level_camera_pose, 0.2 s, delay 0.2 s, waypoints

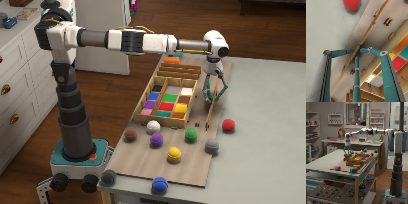R 222 1090 1623, 0 100 0, -97 0 25, 24, tips 0 -18 199, 16 9 199, -16 9 199. Base. Camera 1158, -2 56 83, 100 4 0
R556773656500600500403500525024t500500500i500500500m500500500 B500500500

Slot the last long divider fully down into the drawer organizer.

R556780656500600501403500525023i499500500 B500501500
